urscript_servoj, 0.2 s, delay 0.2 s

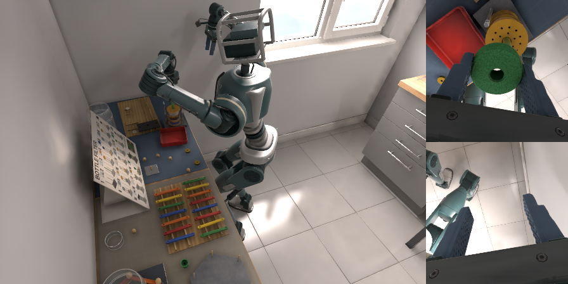R joints 118 72 -68 121 -57 115 21, 301 -288 340, 14 11 -98, 64 -77 0, 60. L joints 122 17 -107 99 -60 80 63, 402 21 210, 0 1 -100, -21 -98 -1, 53. Torso joints 332. Base. Camera -186 1039 979, 23 -69 -69, -94 -34 2
servoj([2.0544, 1.2552, -1.1908, 2.1079, -0.9946, 2.0028, 0.3579]) # right
rq_move(117) # right
servoj([2.1318, 0.2984, -1.8677, 1.7352, -1.0531, 1.3972, 1.0941]) # left
rq_move(131) # left
set_torso([0.332])
set_base([0.000, 0.000, 0.0000])

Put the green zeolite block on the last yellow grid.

servoj([2.1069, 0.2525, -1.8741, 1.7148, -1.0729, 1.3685, 1.1169]) # left
rq_move(140) # left
set_base([0.000, 0.000, 0.0002])
